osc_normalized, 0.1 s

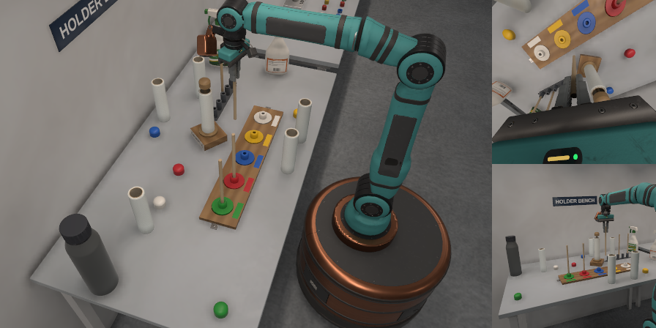R 619 -51 297, 0 -1 -100, 35 94 -1, 10. Base. Camera 304 1065 1145, 16 -65 -74, -97 -25 1

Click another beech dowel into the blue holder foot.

[-0.079, 0.119, -0.015, 0.000, 0.000, 0.000, 1.00, 0.000, 0.000, 0.000]
